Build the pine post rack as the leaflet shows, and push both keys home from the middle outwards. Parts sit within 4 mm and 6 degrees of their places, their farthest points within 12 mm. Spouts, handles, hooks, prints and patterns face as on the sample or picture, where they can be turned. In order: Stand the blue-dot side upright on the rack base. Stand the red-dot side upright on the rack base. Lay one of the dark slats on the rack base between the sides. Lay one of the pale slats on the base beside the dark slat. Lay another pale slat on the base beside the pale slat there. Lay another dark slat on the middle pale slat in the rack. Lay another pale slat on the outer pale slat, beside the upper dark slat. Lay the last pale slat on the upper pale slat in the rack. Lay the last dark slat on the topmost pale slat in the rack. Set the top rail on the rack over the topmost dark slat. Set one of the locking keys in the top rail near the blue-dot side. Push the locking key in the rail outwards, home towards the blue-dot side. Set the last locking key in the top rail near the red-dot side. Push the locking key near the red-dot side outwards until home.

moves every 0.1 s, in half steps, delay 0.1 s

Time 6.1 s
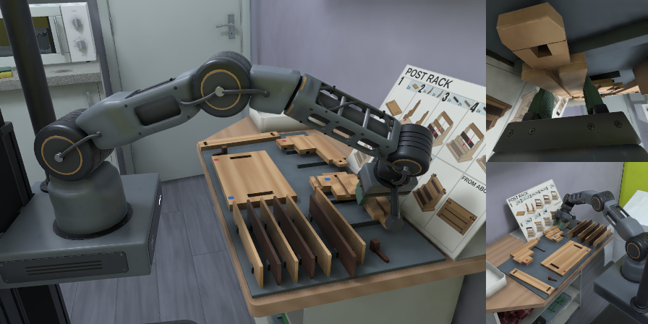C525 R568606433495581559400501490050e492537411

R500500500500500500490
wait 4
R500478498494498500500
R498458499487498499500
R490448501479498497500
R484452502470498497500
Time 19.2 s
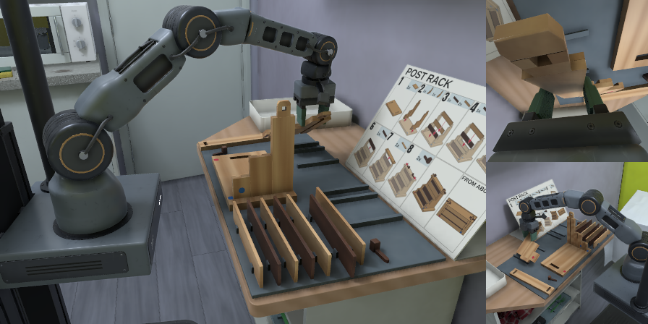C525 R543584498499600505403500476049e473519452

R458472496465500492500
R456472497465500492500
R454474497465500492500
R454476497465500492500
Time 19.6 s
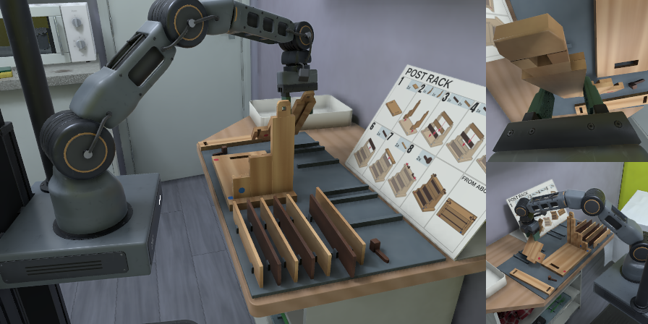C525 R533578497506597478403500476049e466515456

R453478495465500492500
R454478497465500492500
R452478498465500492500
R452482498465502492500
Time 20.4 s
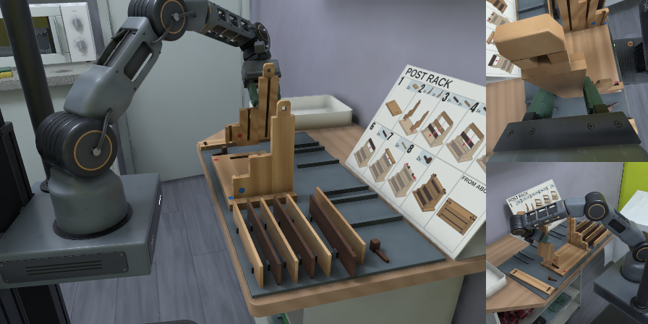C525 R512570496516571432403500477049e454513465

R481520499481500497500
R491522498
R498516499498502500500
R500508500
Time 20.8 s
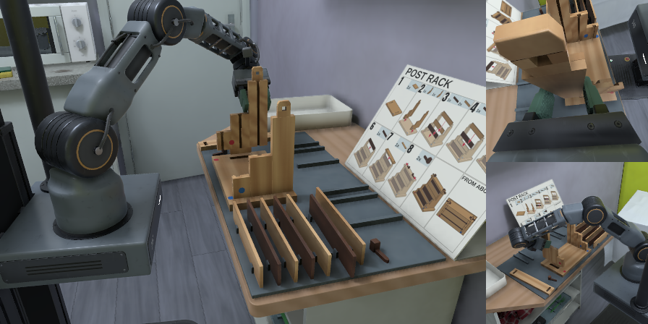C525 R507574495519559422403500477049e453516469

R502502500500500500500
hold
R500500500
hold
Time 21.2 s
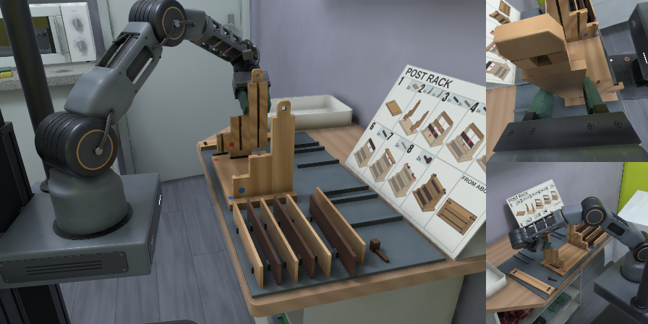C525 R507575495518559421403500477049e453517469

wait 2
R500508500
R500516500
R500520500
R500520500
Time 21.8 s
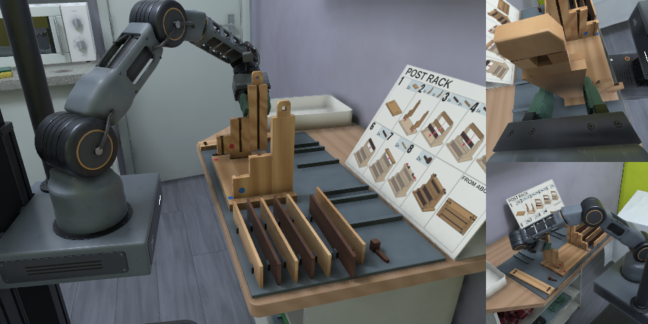C525 R507576495518559421403499477049e454518469

R500520500
R500524500
R498520499
hold
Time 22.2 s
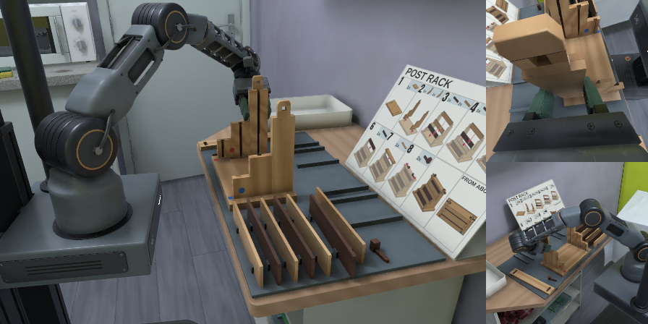C525 R507579496518558421403499477049e454519470

hold
hold
R498514499
R498518499504502499500
hold
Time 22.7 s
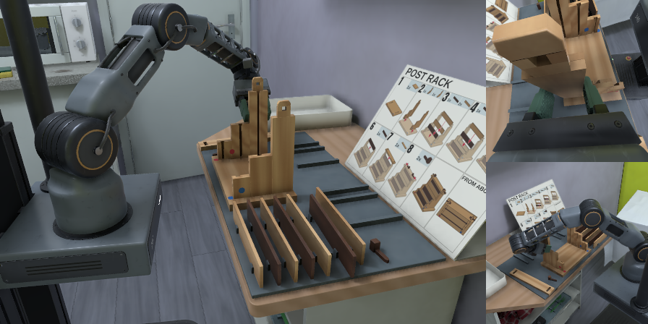C525 R507580496518558421403500477049e454519471

R498514499
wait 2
R500510498502500501540
R500506498500500500540
R500504498500500500540
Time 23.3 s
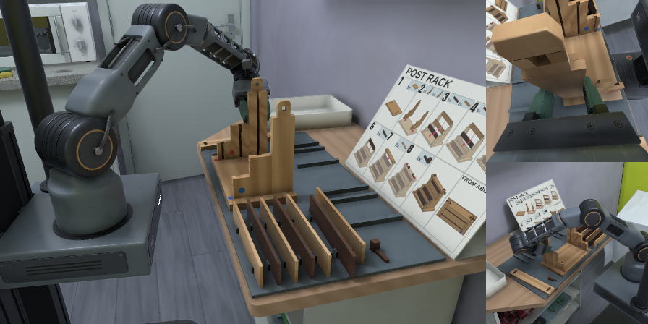C525 R507580496519558421403500477049e454519471

R500504498502500501540
R500504498502500501540
R500500500500500500537
hold
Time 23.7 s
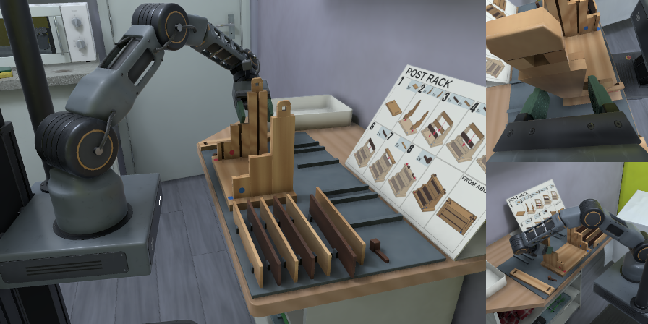C525 R507581495518559421403500477071e454519470

hold
hold
hold
hold
R498478515500500500460
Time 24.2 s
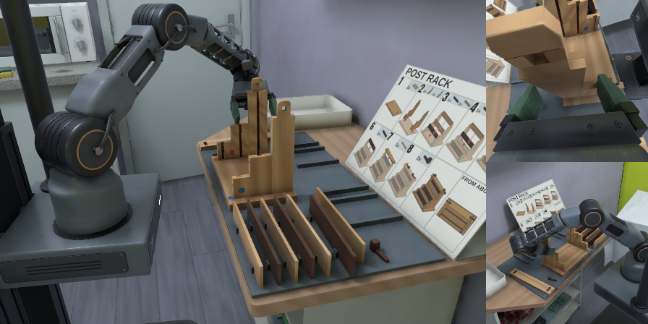C525 R507581495518559421403500477094e454519471

R493456531500500500460
R487446538502500501460
R482444535507500502500
R469434522511500503460
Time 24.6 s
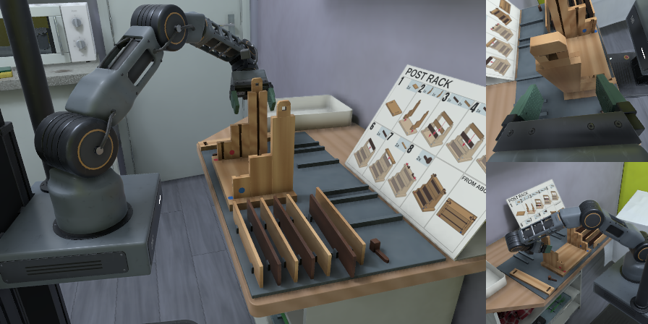C525 R505573501518559422403500477085e453520472

R453428504515500502460
R441442470517500504460
R439464439518500506464
R446482417520500505500
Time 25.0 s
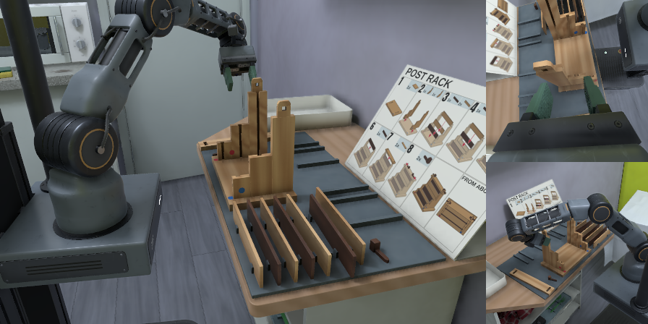C525 R496559501517568429403500477049e446509465

R453496407519500503500
R463506402517502504500
R472514400518502506500
R481520400520500505500
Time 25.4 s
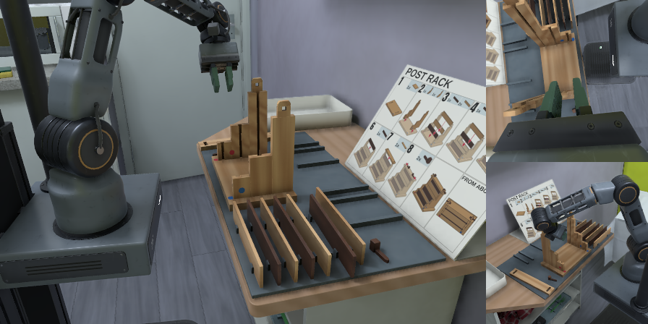C525 R485558481515578439403500477022e435494444

R487522400520500505500
R493524399518500506500
R499526397517500504500
R503530398517500504500
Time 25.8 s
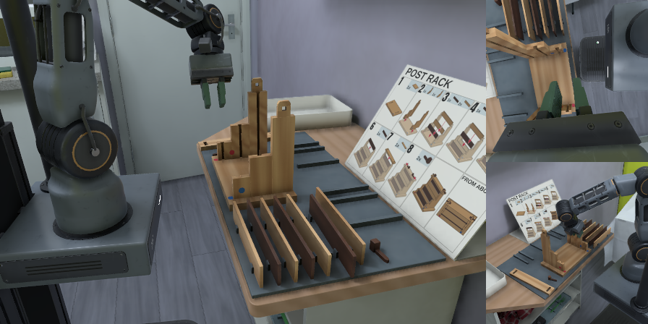C525 R482563459511587452403500476022e425488424

R510532401517500504500
R517534403517500504500
R521534404518500506500
R527536404518500506500
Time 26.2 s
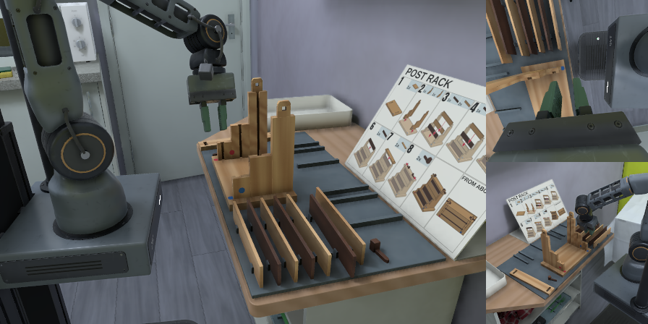C525 R484570437509593464403500476022e414488415

R532538407517500504500
R537540410517500504500
R541542411517498504500
R548544411519498503500
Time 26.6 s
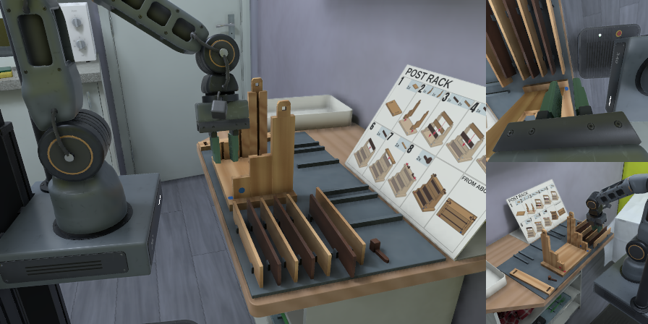C525 R491578417505597478403499476022e416488418

R551544417517500504500
R554550422517500504500
R553552431517500504500
R539548451513500503500
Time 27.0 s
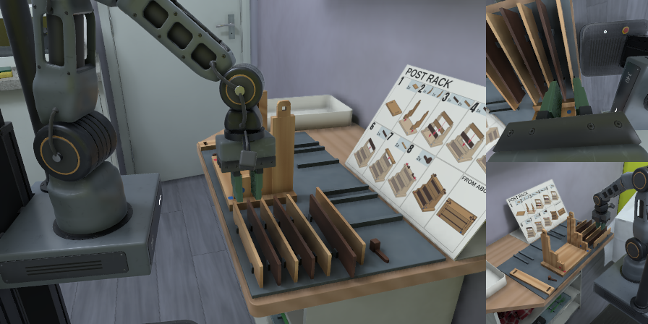C525 R501588399501600493403500476022e434489416

R524542473506500500500
R514526488502500500500
R505512495
R501504498
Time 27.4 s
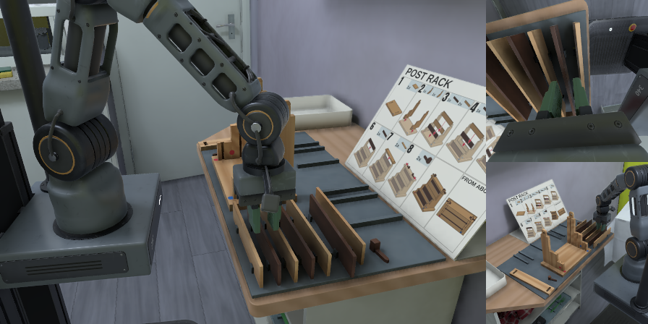C525 R508597392500600500403500476022e445493411

hold
hold
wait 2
R500516502
R500534502
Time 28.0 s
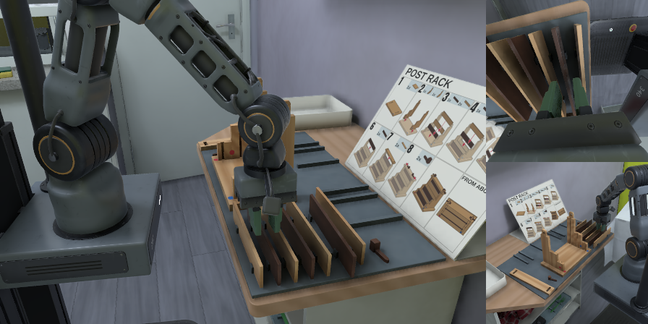C525 R508597391500600500403500476022e446493410

R500538502
R500532500502498500500
R500518500
R500506500500500500500
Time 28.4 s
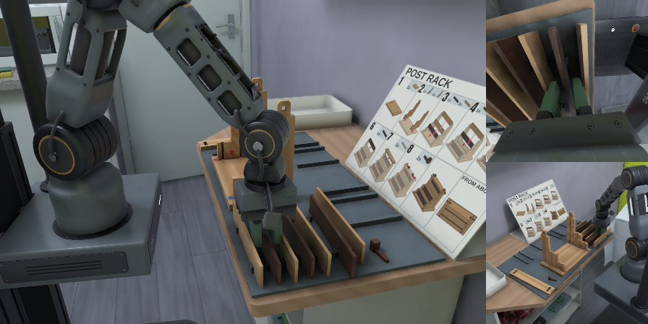C525 R508604392500600500403500475022e451495409

hold
hold
R500500500500500500478
hold
hold
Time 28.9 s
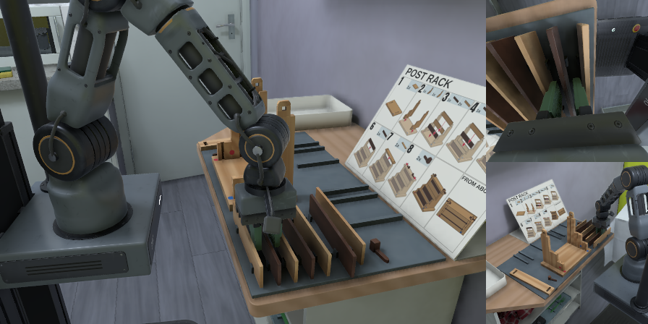C525 R508605392500600500403500475022e451495409

hold
hold
hold
hold
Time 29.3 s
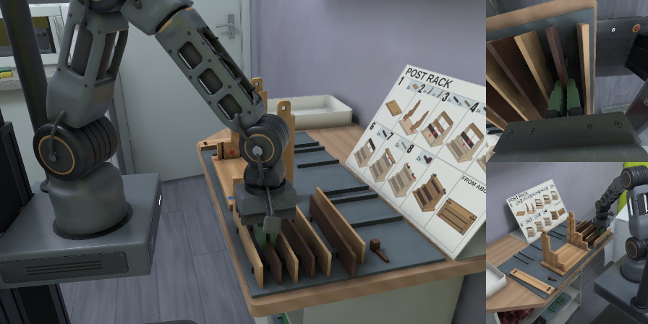C525 R508605392500600500403500475006e451495409

hold
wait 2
R500472500
R495442503
R482424517
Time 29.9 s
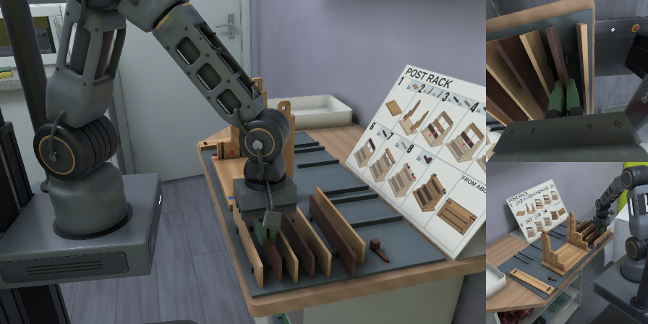C525 R508601392500600500403500475005e450495409

R468420535
R460428554
R456440569
R461454582
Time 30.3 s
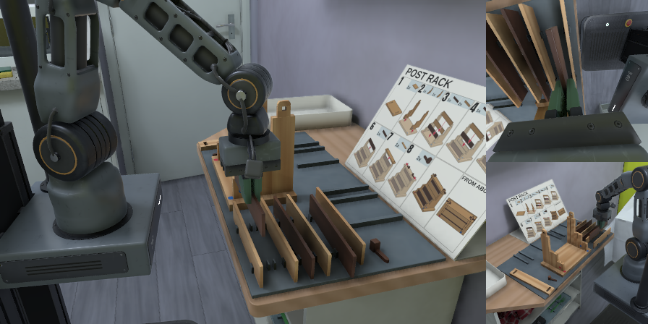C525 R500585401501600500403501475005e433489415

R467464591
R475474595500502502500
R480482600
R487490604
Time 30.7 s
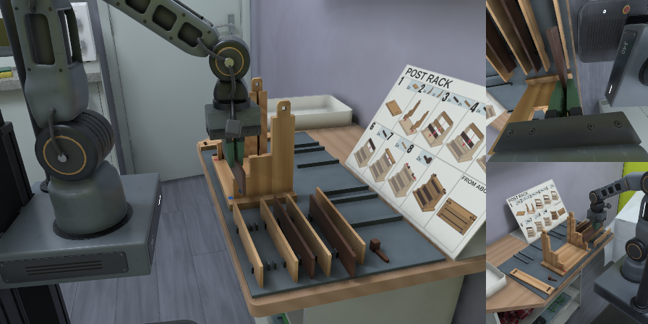C525 R493577421500600499403500476005e420488418

R492496605
R494504607
R495514602
R495526592
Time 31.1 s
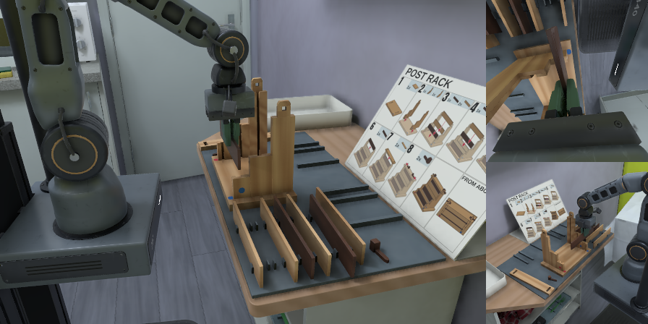C525 R491577444500600499403500476005e420488419

R495536576
R497538546
R501532518
R499520504
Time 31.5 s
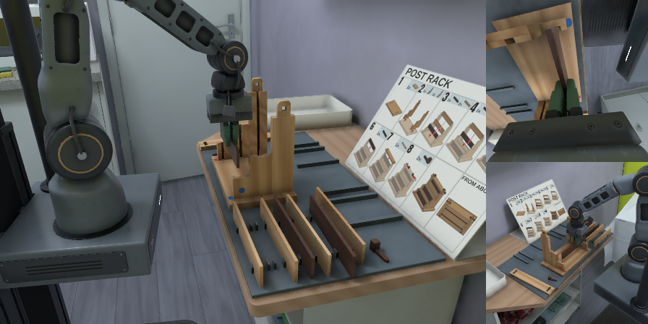C525 R490584457500600500403500476005e428489423

R499510502
hold
hold
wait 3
R501506498502502500500
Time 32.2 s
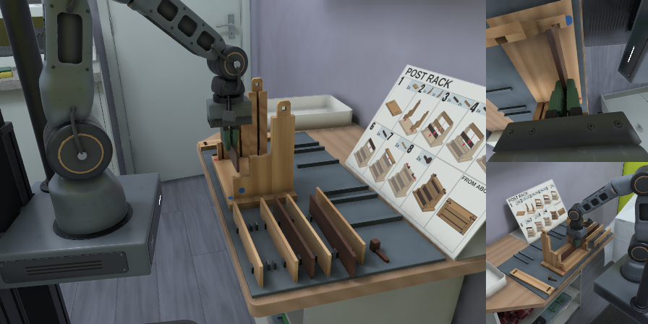C525 R490586458500600500403500476005e429489424

R501512498
R500514498
R500512500
R500508500
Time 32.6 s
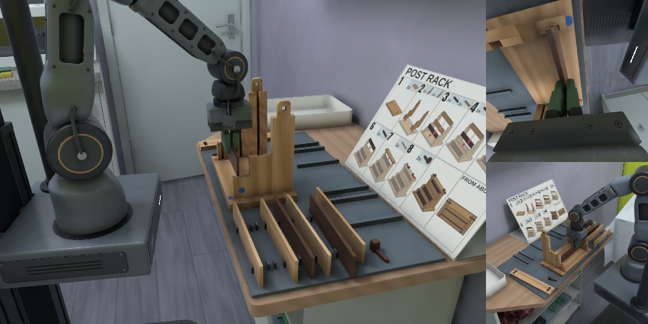C525 R490588458500600501403500477005e430489424

hold
R500500500500500498500
hold
hold
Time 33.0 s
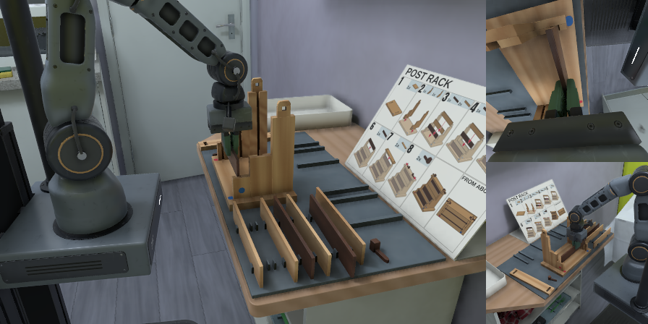C525 R490589458501600500403501477005e431489425

R498524500
R498546500
R502546500
R500536500
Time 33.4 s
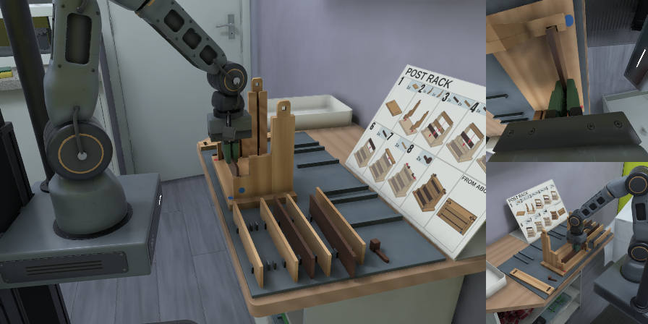C525 R490596458501600500403501477005e434490426

R500528500
R500520500
hold
R500502500
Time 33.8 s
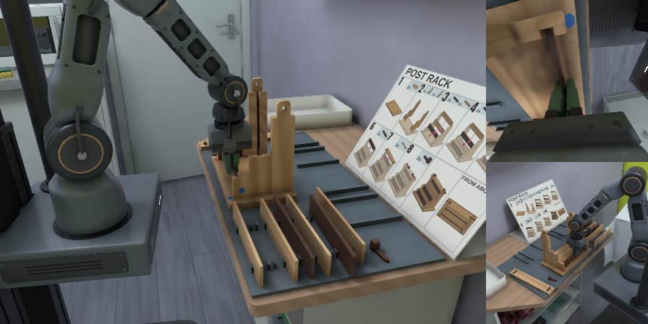C525 R490601458501600500403501477005e438491429

hold
hold
R500500500
hold
hold
hold
R500500500500500500517
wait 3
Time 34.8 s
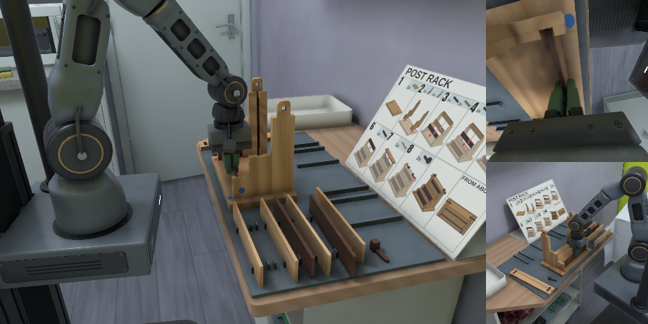C525 R490601458501600500403501477011e438491429

hold
hold
hold
hold
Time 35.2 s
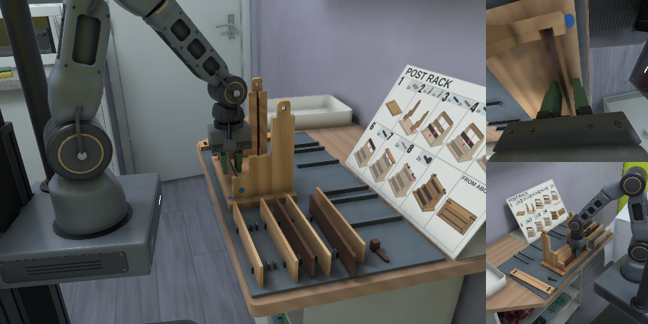C525 R490601458501600500403501477022e438491429

hold
hold
hold
R500496500
R500474500
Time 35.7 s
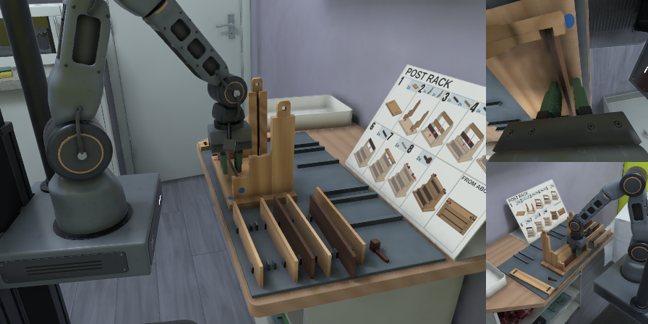C525 R490601458501600500403501477022e438491429

R499450494
R489444472
R479450443
R481464418
